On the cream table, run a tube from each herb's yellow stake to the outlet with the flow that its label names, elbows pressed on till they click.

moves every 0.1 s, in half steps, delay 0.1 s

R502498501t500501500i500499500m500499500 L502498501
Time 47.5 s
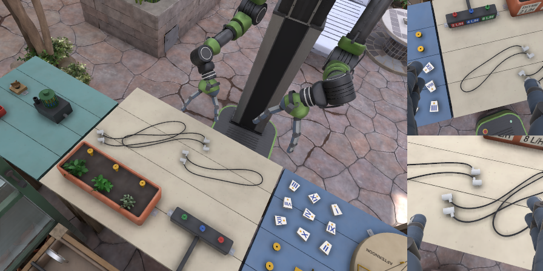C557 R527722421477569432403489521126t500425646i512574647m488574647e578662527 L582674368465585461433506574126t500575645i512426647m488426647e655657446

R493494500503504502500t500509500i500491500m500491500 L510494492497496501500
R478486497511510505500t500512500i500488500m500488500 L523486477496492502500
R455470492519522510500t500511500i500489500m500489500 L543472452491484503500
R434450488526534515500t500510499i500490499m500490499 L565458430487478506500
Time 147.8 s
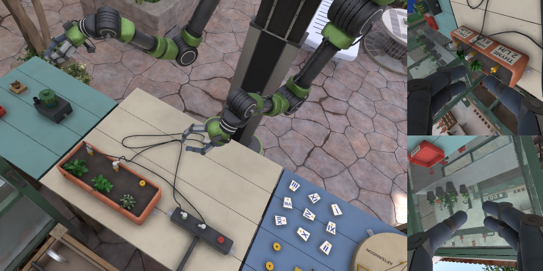C557 R392668426429545446554485417020t500481645i512518646m488518646e504688477 L512700369420560498549563440021t500520646i512481646m488481646e613692425

L487586556482558449500
L493584552482558449500
L498582550485558448500
L504578548485558448500
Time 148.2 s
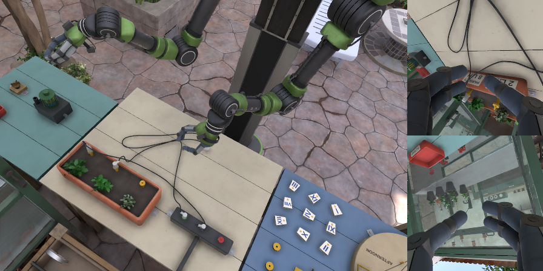C557 R392668426429545446554485417020t500481645i512518646m488518646e504688477 L510715378442581513541543420021t500520646i512481646m488481646e607691424

L507574546487558447500
L511570543489558448500
L514564540490558446500
L518558537493558446500
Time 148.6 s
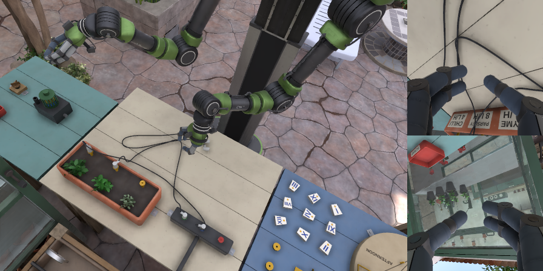C557 R392668426429545446554485417020t500481645i512518646m488518646e504688477 L512727386474594521523528407021t500520646i512481646m488481646e600689424

L519550534493558446500
L523546531494556444500
L522538528495556445500
L523532526496556443500
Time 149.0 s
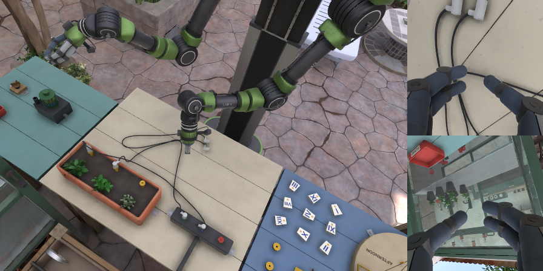C557 R392668426429545446554485417020t500481645i512518646m488518646e504688477 L516736391512597520500520402021t500520646i512481646m488481646e591685424

L524524525499554442500
L524516520499554442500
L523506517502552441500
L522500515503548442500
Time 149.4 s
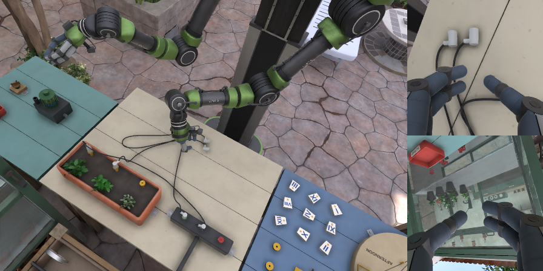C557 R392668426429545446554485417020t500481645i512518646m488518646e504688477 L520739394547587511477524406021t500520646i512481646m488481646e582680425

L518494513505540447500
L514492509505530458500
L509492504502518472500
hold
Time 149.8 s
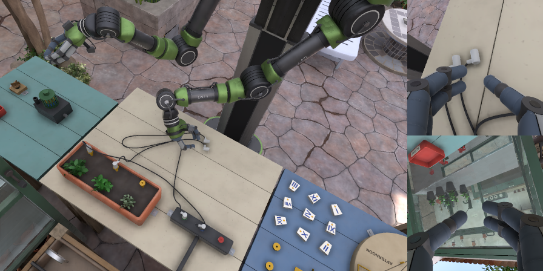C557 R392668426429545446554485417020t500481645i512518646m488518646e504688477 L523738395570572501467534412021t500520646i512481646m488481646e573674426

hold
L504498502
hold
hold
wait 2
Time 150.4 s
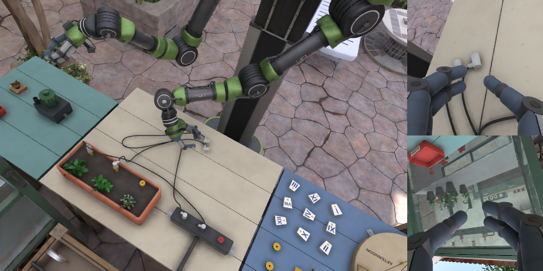C557 R392668426429545446554485417020t500481645i512518646m488518646e504688477 L523738395571570501467534412021t500520646i512481646m488481646e572673427

L504500500
R504496500
hold
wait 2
L518502500
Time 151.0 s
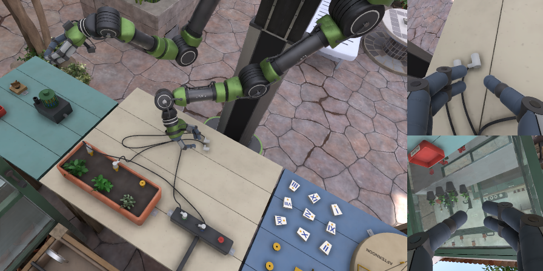C557 R392668426429545446554485417020t500481645i512518646m488518646e504688477 L523738395571570501467534412021t500520646i512481646m488481646e572674426

L532506498
L551512496
L560518495500502500500
L564524495
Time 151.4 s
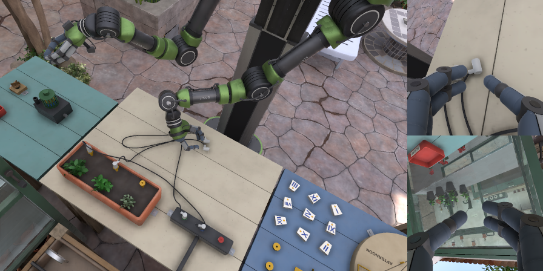C557 R392668426429545446554485417020t500481645i512518646m488518646e504688477 L529739395571570501467534412021t500520646i512481646m488481646e579679427

L560530495
L549534495
L535534497
L521532499
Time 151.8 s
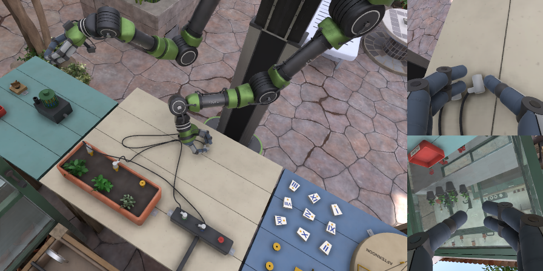C557 R392668426429545446554485417020t500481645i512518646m488518646e504688477 L537745394571570500466534412021t500520646i512481646m488481646e586683428

L513528502
L506522501
L503514499
L504510502
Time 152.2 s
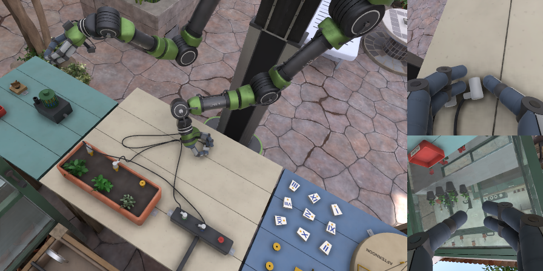C557 R392668426429545446554485417020t500481645i512518646m488518646e504688476 L538748393571570500466534412020t500518645i512481646m488481646e587683428

L503510504t500496500i500504500m500504500
Lt500497501
R502498501 Li500504500m500504500
Lt500498501i500504500m500504500
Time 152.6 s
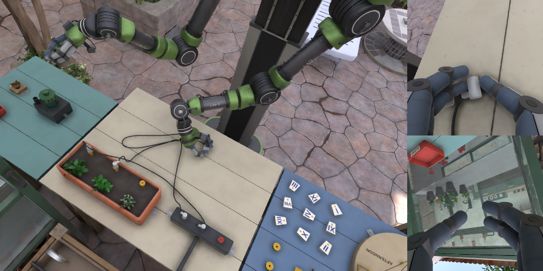C557 R392668426429545446554485417020t500481645i512518646m488518646e504688476 L538749393571570499466534412011t500513644i512485646m488484646e586683428

Lt500498501i500504500m500501500
Lt500502501i500504500m500499500
Li500504500
Li500504500
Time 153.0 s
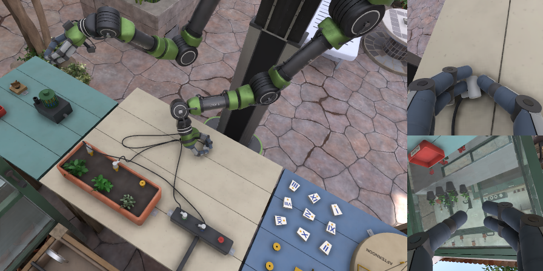C557 R392668426429545446554485417020t500481645i512518646m488518646e504688477 L538749393571570499466534412008t500511644i512489646m488483647e586683428

Li500504500m500501500
L505504503i500505500
Li500505500
Lt500499500i500501499m500503499
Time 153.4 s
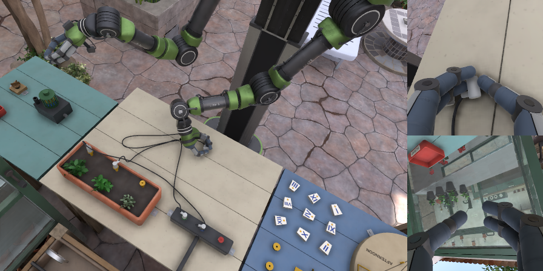C557 R392668426429545446554485417020t500481645i512518646m488518646e504688477 L538749393571570500466534412006t500512644i512494647m488484647e586683428

Lt500493497i500505497m500508497
Lt500487494i500508495m500512495
Lt500487494i500509495m500513495
Li500507497m500514495
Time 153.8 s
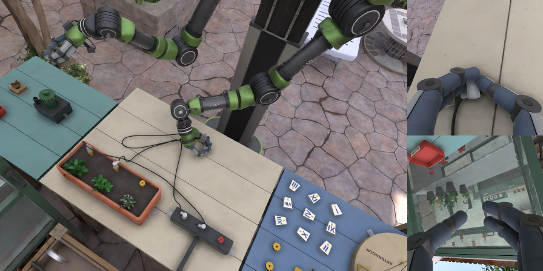C557 R392668426429545446554485417020t500481645i512518646m488518646e504688477 L538749393571570500466534412000t500508643i512499643m488484646e586683428

Lt500490496
hold
Lm500515494
hold
L504498502
L504488502
L504472502501500503500
